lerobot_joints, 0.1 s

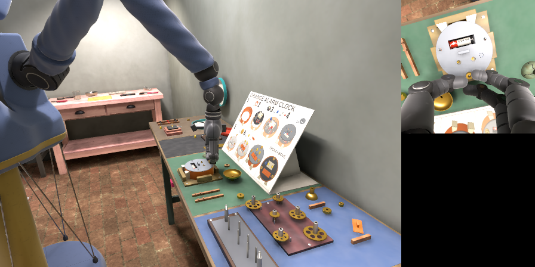R joints 35 128 -83 109 -45 20 63, 139 -889 852, -2 6 -100, 96 28 0, 0, tips 0 -12 159, 15 15 162, -15 0 157. Torso joints 630. Base. Camera -760 -1134 1281, 90 29 -32, 29 -96 -6
{"j1.pos": 35.4, "j2.pos": 128.5, "j3.pos": -83.2, "j4.pos": 109.3, "j5.pos": -44.5, "j6.pos": 19.5, "j7.pos": 63.4, "grip.pos": 0, "thumb_x.pos": 0.0, "thumb_y.pos": -12.3, "thumb_z.pos": 159.3, "index_x.pos": 15.2, "index_y.pos": 15.3, "index_z.pos": 161.6, "middle_x.pos": -15.2, "middle_y.pos": 0.4, "middle_z.pos": 156.5, "t1.pos": 629.8, "forward.pos": 0.0, "left.pos": 0.0, "turn_left.pos": 0.0}

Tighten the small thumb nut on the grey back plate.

{"j1.pos": 36.7, "j2.pos": 128.4, "j3.pos": -83.7, "j4.pos": 109.4, "j5.pos": -45.3, "j6.pos": 18.9, "j7.pos": 70.1, "grip.pos": 0, "thumb_x.pos": 0.0, "thumb_y.pos": 1.1, "thumb_z.pos": 150.9, "index_x.pos": 15.2, "index_y.pos": -0.6, "index_z.pos": 153.5, "middle_x.pos": -15.2, "middle_y.pos": -1.6, "middle_z.pos": 154.6, "t1.pos": 629.6, "forward.pos": 0.0, "left.pos": 0.0, "turn_left.pos": 0.0}
